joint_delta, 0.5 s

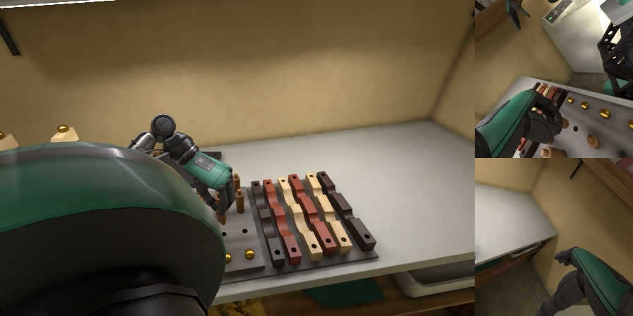R joints 84 35 -51 115 58 -111 61, 464 -92 333, 0 0 -100, 100 0 0, 96, tips 15 -12 123, 21 106 124, 4 106 125, -13 107 122, -28 104 102. L joints -38 37 60 122 101 -96 -66, 239 418 119, 7 -9 -99, -51 85 -11, 4, tips 15 -35 125, 24 -56 126, 7 -51 125, -10 -41 61, -21 -40 55. Torso joints 297. Base. Head 56 33. Camera 83 74 520, 44 69 -57, 82 -57 -6

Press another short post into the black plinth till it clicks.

L507481599526497551675496t501493498i499505499m500501498r500499499l500500499 B500500500
